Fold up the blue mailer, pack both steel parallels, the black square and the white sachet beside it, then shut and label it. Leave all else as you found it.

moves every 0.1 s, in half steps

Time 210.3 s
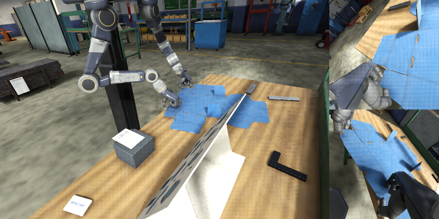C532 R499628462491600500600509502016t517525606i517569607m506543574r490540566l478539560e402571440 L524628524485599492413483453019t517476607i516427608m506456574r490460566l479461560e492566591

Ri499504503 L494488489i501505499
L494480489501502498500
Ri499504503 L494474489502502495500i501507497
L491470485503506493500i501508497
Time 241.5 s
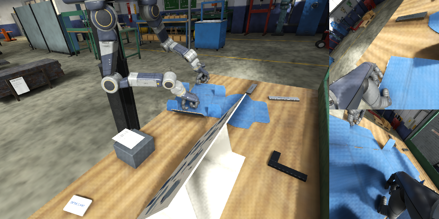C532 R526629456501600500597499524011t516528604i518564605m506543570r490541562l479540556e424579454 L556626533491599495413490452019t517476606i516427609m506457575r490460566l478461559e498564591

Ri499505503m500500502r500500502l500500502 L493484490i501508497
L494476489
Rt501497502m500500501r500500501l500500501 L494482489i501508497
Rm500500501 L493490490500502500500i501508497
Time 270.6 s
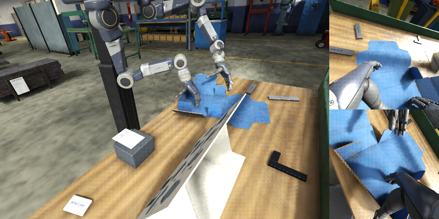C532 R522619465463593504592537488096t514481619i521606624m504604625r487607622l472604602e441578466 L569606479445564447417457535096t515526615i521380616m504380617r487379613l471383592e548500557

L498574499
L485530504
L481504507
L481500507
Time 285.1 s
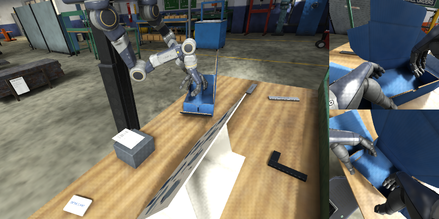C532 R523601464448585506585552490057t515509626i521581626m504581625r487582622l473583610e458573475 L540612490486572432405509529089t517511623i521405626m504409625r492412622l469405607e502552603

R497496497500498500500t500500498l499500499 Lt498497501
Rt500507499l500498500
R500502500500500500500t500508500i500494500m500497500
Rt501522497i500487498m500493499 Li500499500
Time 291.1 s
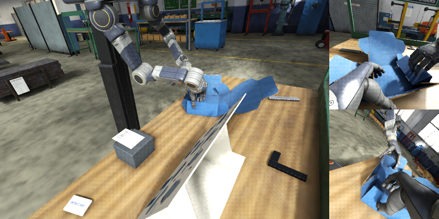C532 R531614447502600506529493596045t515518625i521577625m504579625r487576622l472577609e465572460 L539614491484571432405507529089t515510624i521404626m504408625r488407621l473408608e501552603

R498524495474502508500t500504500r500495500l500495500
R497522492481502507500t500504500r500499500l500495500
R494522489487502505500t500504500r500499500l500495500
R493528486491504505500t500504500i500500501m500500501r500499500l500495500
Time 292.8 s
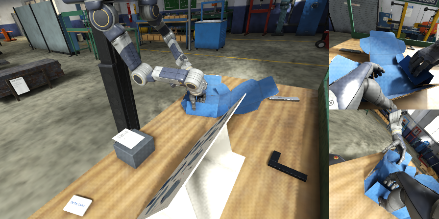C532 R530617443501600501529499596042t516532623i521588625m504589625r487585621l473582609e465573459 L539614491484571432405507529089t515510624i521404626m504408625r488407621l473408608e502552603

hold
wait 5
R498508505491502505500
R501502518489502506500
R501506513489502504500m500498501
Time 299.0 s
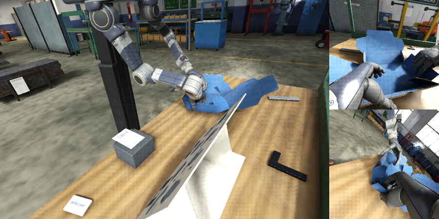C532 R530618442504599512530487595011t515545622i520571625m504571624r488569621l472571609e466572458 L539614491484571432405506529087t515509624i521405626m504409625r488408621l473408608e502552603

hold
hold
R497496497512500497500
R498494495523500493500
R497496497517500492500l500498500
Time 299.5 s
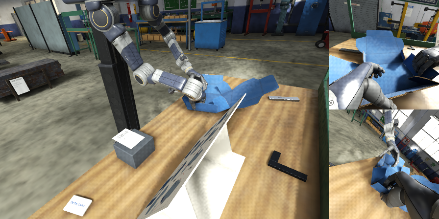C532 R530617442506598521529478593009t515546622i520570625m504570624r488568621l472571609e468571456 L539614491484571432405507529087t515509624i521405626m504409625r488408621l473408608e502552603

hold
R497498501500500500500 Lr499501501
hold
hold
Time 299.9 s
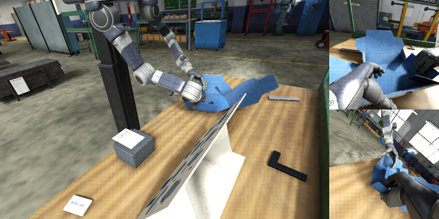C532 R530617442508597523529476593009t515546621i520570625m504570624r488568621l472569609e468571456 L539614491484571432405507529087t515509624i521405626m504409625r488408622l473408608e502552603

R498500499 Lr500499500
Rt503523488i500481494l500501500
hold
hold
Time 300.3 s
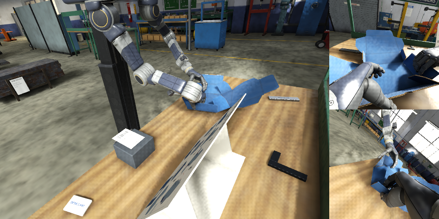C532 R530617442508597523529476593009t515546621i520570625m504570624r488568621l473570609e468571456 L539614490484571432405506529087t515509624i521405626m504409625r488407622l473408608e502552603

R496498498512500497500
R495498496523500493500l500499500
R497498497518500495500
R499498497t503521489m501494498
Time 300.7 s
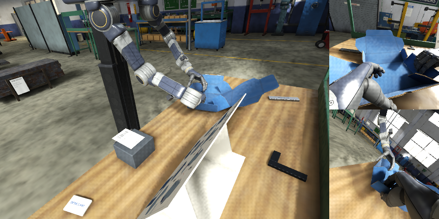C532 R530616441511593535528464589007t515547621i520570625m504570624r488568621l473569609e470571453 L539614490484571432405506529087t515509624i521405626m504409625r488407622l473408608e502552603

hold
hold
hold
hold
R501494512t502516493i500485496m500496499
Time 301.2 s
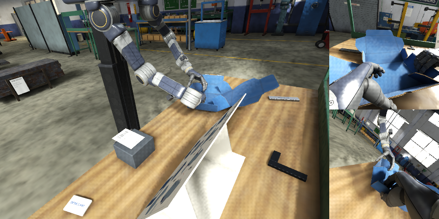C532 R530616441511593534528464589007t515547621i520570625m504569623r488568621l473569609e470570453 L539614491484571432405506529087t515509624i521405626m504409625r488407622l473408608e502552603

R504490520t501505498i500495499m500499500r500499500
R503494517t500499500i500501500m500501500r500501500l500501500
R500500509t500498500i500502500m500503500r500503500l500503500
R499502506t500498500i500503500m500504500r500505500l500504500
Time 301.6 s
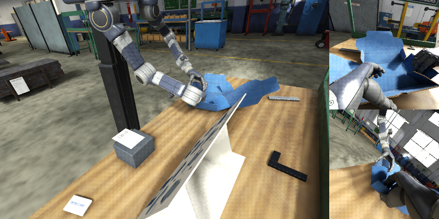C532 R531615444510593534528464589011t516544622i520571625m504571624r488569621l473570609e469571455 L539614491484571432405506529087t515509624i521405626m504409625r488407622l473408608e502552603

R500502504t500497499i500504500m500505500r500505500l500505500
R500500504t499475501i500512500m500512501r500512501l500509500
R500498504t500460501i500520501m500520502r500516501l500515500
R498496504t500458499i500515501m500515501r500515500 Lt500499501
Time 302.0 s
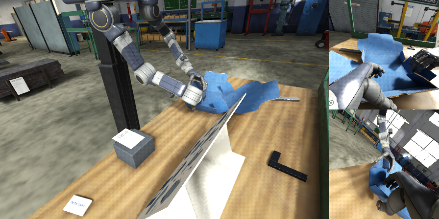C532 R531616446510593534528464589049t515521624i520585625m504585625r488582622l473582609e469571455 L539614490484571432405506529087t515509624i521405626m504409625r488407622l473408608e502552603

R498496504t500482500i500506500m500506500r500506500l500505500
R498498504t500500501i500498500m500498500
R500498504i501496500m500496500l500501500 Li500493499m500489500r500490500l499490496
R500496504l500501500
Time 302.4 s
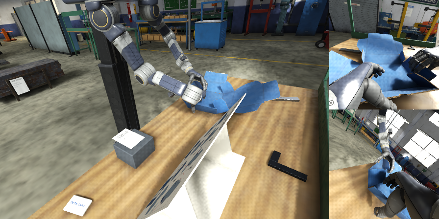C532 R531615447510593534528464589068t515505625i521588626m504588625r488588622l473589609e468571456 L539614490484571432405506529091t515508624i521401625m504402626r488401622l472403606e502552603

R498496504t500502500l500502500 Li500495500
R498496504
R498496504
R500498504
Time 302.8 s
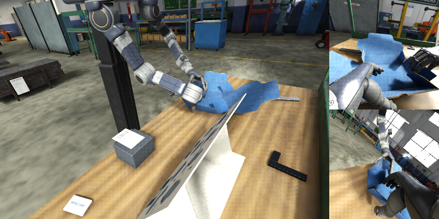C532 R531615447510593534528464589066t515506625i521588626m504588625r488588622l473590609e468571456 L539614490484571432405506529095t515508624i521398626m504398625r488397622l472400605e502552603

R500498504
R498496504
R497492501
R491474485e511494500
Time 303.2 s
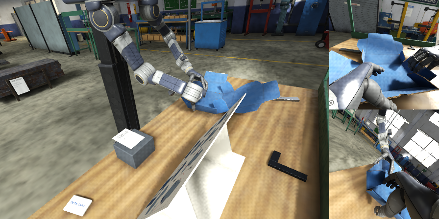C532 R531613448510593534528464589066t515506625i521588626m504588625r488588622l473589609e468571457 L539614490484571432405506529095t515508624i521398626m504398625r488397622l472400605e502552603

R487452470
R487442470
R490442474e490506465
R493438481e468514444 Lt500499501i500508500m500512500l500501500
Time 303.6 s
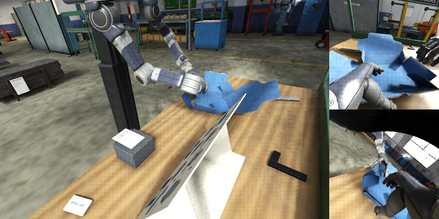C532 R530601441511594534528465589066t515506625i521588626m504588625r488588622l473589609e469571453 L539614491484571432405506529094t515508624i521399626m504398625r488397622l472400605e502552603

R492436490e465512441
R494432495e474504445 Ll500501501
R495432498e482498448 Ll500501501
R498454499e491496465
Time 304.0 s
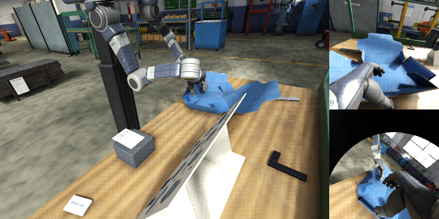C532 R529586440511594533528465589066t515506625i521588626m504588625r488588622l473589609e463572441 L539614490484571432405506529085t515508624i521406626m504410625r488397622l472403606e502552603

R498484499 Ll500501500
Ll500501500
Ll500501501
Ll499501501
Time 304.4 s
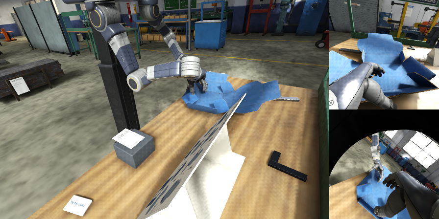C532 R529585440510593534528464589066t515506625i521588626m504588625r488588622l473589609e463572440 L539614490484571432405506529085t515508624i521406626m504410625r488397622l473406608e502552603

hold
R502518490487506505500 Ll500499500
R509542475471514511500 Ll500501500
R511554470463516514500 Ll500501500
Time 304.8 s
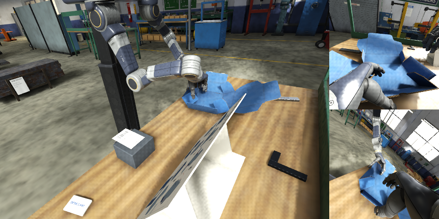C532 R530592436507598520535479591066t515506625i521588626m504588625r488588622l473589609e462572440 L539614490484571432405506529085t515508624i521406626m504410625r488397622l472408608e502552603

R512558474460516517500 Ll500504501
R510558483458512516500
R507554490460508517500
R504544495470504513500
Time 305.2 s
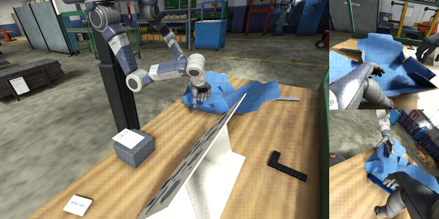C532 R532605431494599490543512589066t515506625i521588626m504588625r488588622l473589609e461573441 L539614490484571432405506529085t515508624i521406626m504410625r488397622l472410609e502552603

R500530500484502506500
R495520496493500501500
R492516488
R489516480
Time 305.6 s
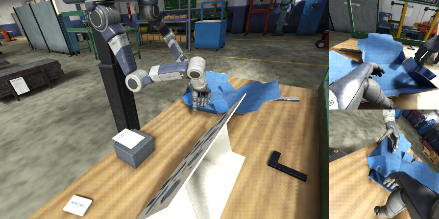C532 R532609429493599485543517589066t515506625i521588626m504588625r488588622l473589609e460573441 L539614491484571432405506529085t515508624i521406626m504410625r488397622l472410609e502552603

R488516479
R489518480i499500500
R489518482i499500499
R490520484
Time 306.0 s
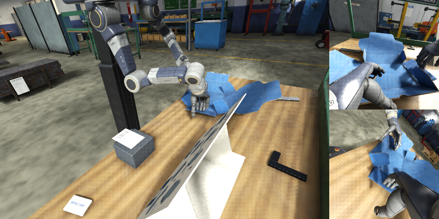C532 R529613425493599485543516589066t515507625i521587625m504588625r488588622l473589609e459574440 L539614490484571432405506529085t515508624i521406626m504410625r488397622l472410609e502552603

R491520487
R494518489m499499500
R495516491
R496508494i501500501
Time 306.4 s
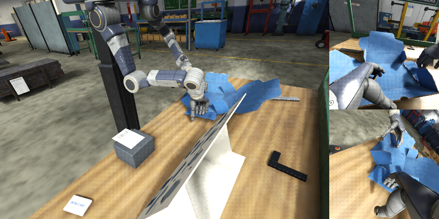C532 R529617423493599485543516589066t515507625i520588625m504588625r488588622l473589609e458574440 L539614490484571432405506529085t515508624i521406626m504410625r488397622l472410609e502552603

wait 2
Rm501500500
R497500501i500499500
hold
Ri500498500
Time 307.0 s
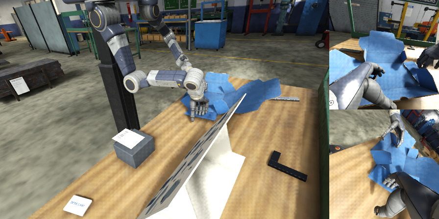C532 R528617423493599485543517589066t515507625i521587626m504587625r488588622l473589609e458574440 L539614490484571432405506529085t515508624i521406626m504410625r488397622l472410609e502552603

hold
hold
Le490508498
Le478514499
Le475516497
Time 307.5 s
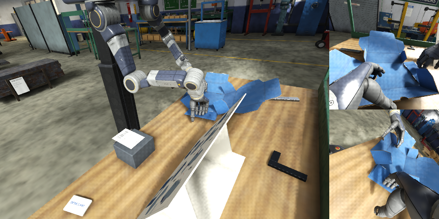C532 R528617423493599485543517589065t515507625i521587626m504587625r488588622l473589609e458574440 L539614490484571432405506529085t515508624i521406626m504410625r488397622l472410609e499554603

Le476516496
Ri500500499 Le476516496
Le476516494
Le476514494
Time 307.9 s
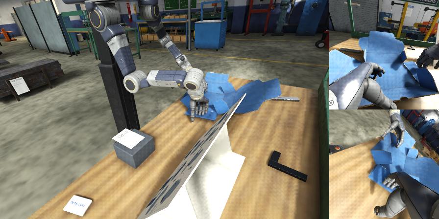C532 R528617423493599485543517589065t515507625i521587625m504587625r488588622l473589609e458574440 L539614490484571432405506529085t515508624i521406626m504410625r488397622l472410609e493557602

Le475514493
Le474516490
Ri499500501 Le474516490
Rm500501500 Le471518487
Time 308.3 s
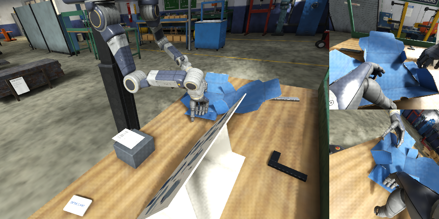C532 R528617423493599485543517589065t515507625i521587625m504587625r488588622l473589609e458574440 L539614490484571432404506529085t515508624i521406626m504410625r488397622l472410609e487560600

L500498500i500499500m500499500r500499500l500499500e479514488
L503496499t500501500i500494500m500493501r500498500l500495498e494506493
L503490497t500503499i500491499m500486500r500497500l499489495
Ri501500500 L503480497t500504499i500491499m500486500r500497500l500489495
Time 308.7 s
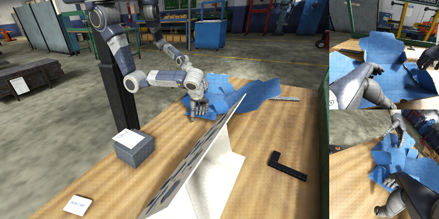C532 R528617423493599485543517589066t515507625i520587626m504588625r488588622l473589609e458574440 L540613490484571432405506529096t515510624i521399625m504399626r488395622l471402605e484562599

L503458497503502499500i500494499l500491496
L503432497506504501500
L503428497514510504500
L506444496523516508500
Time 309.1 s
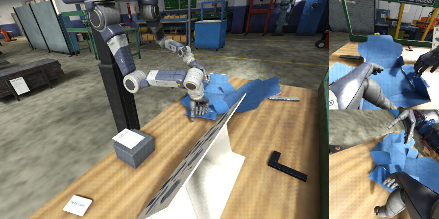C532 R528617423493599485543517589066t515507625i521587626m504588625r488588622l473589609e458574440 L541600490479576439406502535096t515512623i521394624m504393626r488393622l472395602e489560600

L510464493529522509500
R500500500 L511480490535526509500
Rm500499500 L514488489539528511500
L513488486539528511500
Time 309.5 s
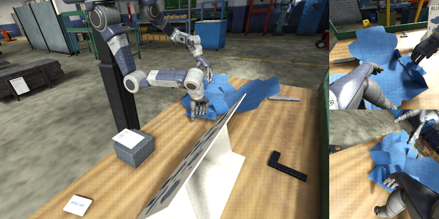C532 R529617423493599485543517589065t515507625i521587626m504587625r488588622l473589609e458574440 L544596489462587467416482550096t515513623i521394624m504393626r488393622l472395602e514550596

L512488488539530511500
Ri500501500 L510490487539530511500
L510490487538528508500
L510492487538528508500
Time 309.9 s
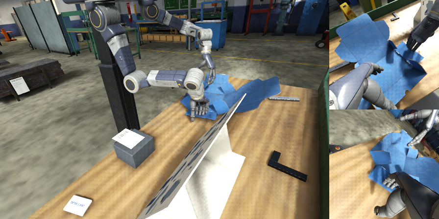C532 R529617423493599485543517589066t515507625i521587626m504587625r488588622l473589609e458574440 L546594487451587503430459559096t515513623i521394624m504393626r488393622l472395602e534537581

L512492488539528511500
L511492490539528511500
L509494489539528511500
L509498489537528510500
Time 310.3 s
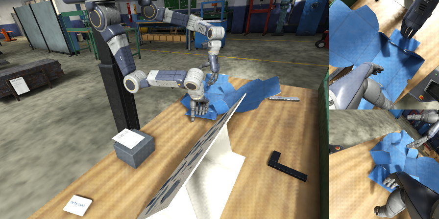C532 R529617423493599485543517589066t515507625i521588626m504587625r488588622l473589609e458574440 L549592486448576539448436556096t515513623i521394624m504393626r488393622l472395602e544528560

L507510490533526508500
Ri499500500 L505530494528520506500e499490420
L503556497518514504500e491510437
L503582499508506501500e483534455
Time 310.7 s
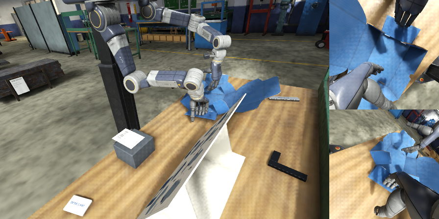C532 R528617423493599485543517589066t515507625i520588626m504587625r488588622l473589609e458574440 L551601485451565559459424550096t515513623i521394624m504393626r488393622l472395602e545526543

Ri500499500 L499574502504502500500e483534470
L498536504501502498500
hold
hold
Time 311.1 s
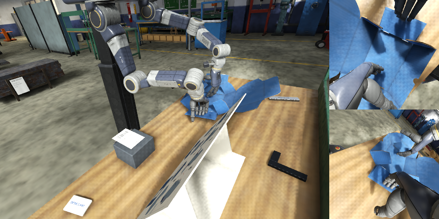C532 R529617423493599485543517589065t515507625i521587626m504587625r488588622l473589609e458574440 L551608486452564560459423549096t515513623i521394624m504393626r488393622l472395602e543531539

L497498501
hold
hold
Ri501500500 L495496502
L494496504
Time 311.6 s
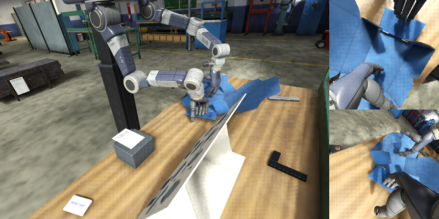C532 R529617423493599485543517589065t515507625i521587626m504587625r488588622l473589609e458574440 L550608486452564560459423550096t515513623i521394624m504393626r488393622l472395602e543531540

hold
hold
hold
R501496518511500496500 L504516500500498500500
R506496536520502489500i499500500 L508534497499498502500
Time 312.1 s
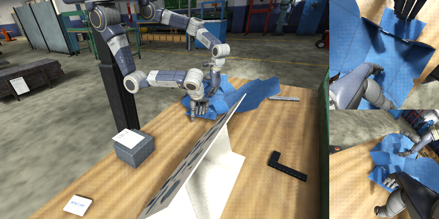C532 R529617424494599488543513589065t515507625i521587626m504587625r488588622l473589609e458574440 L551609486451564559459423549096t515513623i521394624m504393626r488393622l472395602e542531539

R512502543524502487500 L505532498
R515506544523500488500 L502522501
R518510548523500488500 L499518502
R519514546523500488500 L496522505m499497499
